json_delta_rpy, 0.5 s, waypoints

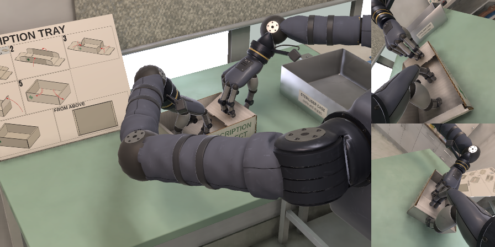R 597 -44 61, 0 7 -100, -2 100 7, 31, tips 16 25 123, 23 71 125, 6 71 124, -10 40 63, -21 39 57. L 603 95 17, 0 0 -100, -2 100 0, 48, tips 14 -15 124, 24 -78 126, 6 -78 125, -10 -40 66, -21 -39 60. Base. Camera -473 782 882, 72 -44 -54, -53 -84 -1

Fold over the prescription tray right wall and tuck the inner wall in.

{"right": {"position": {"x": 1.6, "y": 0.1, "z": -21.6}, "rotation": {"roll": -21.1, "pitch": -0.3, "yaw": 0.2}, "grip": 0.42, "thumb": {"thumb_x": -1.0, "thumb_y": -5.4, "thumb_z": 1.2}, "index": {"index_x": 0.8, "index_y": 3.7, "index_z": 1.3}, "middle": {"middle_x": 0.0, "middle_y": 4.3, "middle_z": 2.7}, "ring": {"ring_x": 0.0, "ring_y": 0.1, "ring_z": 2.6}, "little": {"little_x": 0.0, "little_y": 0.0, "little_z": 2.5}}, "left": {"position": {"x": 0.2, "y": 1.4, "z": -12.1}, "rotation": {"roll": 0.1, "pitch": 0.5, "yaw": 0.0}, "grip": 0.48, "thumb": {"thumb_x": 1.0, "thumb_y": -3.2, "thumb_z": 0.0}, "index": {"index_x": 0.1, "index_y": -2.9, "index_z": -0.1}, "middle": {"middle_x": -0.2, "middle_y": -0.6, "middle_z": 0.6}, "ring": {"ring_x": -0.1, "ring_y": 0.0, "ring_z": 0.1}, "little": {"little_x": 0.3, "little_y": 0.0, "little_z": 0.5}}}
